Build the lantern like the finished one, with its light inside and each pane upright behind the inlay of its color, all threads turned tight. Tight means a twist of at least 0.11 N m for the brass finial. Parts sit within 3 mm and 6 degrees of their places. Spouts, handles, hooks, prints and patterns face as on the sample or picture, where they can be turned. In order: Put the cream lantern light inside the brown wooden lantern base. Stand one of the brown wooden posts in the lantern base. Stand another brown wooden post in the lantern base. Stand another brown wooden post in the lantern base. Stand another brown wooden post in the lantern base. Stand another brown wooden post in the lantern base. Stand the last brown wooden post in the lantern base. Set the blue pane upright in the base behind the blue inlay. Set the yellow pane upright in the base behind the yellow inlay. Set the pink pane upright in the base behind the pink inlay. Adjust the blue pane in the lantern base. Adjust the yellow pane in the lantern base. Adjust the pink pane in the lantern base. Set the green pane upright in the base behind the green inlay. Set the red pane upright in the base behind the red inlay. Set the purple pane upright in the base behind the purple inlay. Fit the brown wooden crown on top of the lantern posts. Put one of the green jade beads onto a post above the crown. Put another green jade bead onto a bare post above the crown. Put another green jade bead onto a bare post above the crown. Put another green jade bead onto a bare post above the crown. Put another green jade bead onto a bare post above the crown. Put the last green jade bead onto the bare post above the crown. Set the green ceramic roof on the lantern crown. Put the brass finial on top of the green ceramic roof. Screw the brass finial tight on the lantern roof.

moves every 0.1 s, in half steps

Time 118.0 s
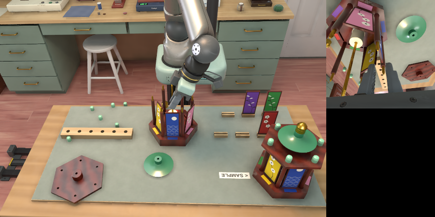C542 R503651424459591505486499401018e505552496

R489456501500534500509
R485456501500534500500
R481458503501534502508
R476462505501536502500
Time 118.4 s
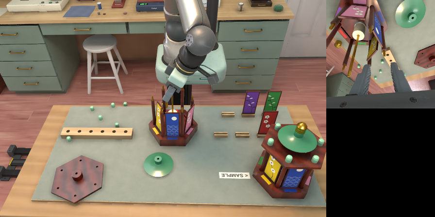C542 R499641425461591516461499408035e505552497

R472470507502536499506
R468484512502534499500
R468500516500534500500
R473518518500534500500
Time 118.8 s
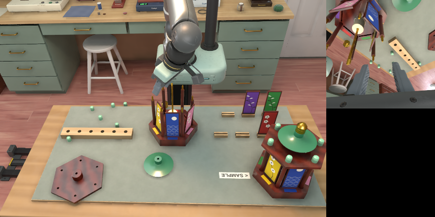C542 R493637427467591526437500422041e503552496

R479532517500534500500
R490542512500534500500
R496546511500534500500
R500550509500532500500e483514475
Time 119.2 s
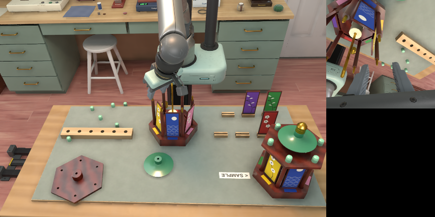C542 R490646430475591534419500441041e501554492

R499552507500526500500
R500554504500516500500
R502554504500508500500
R501548502
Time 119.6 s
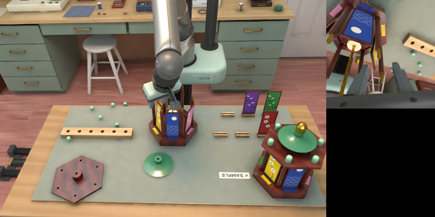C542 R490658431480591537412500453041e498558487

R499540498
R502528499
R500518500
R500508500
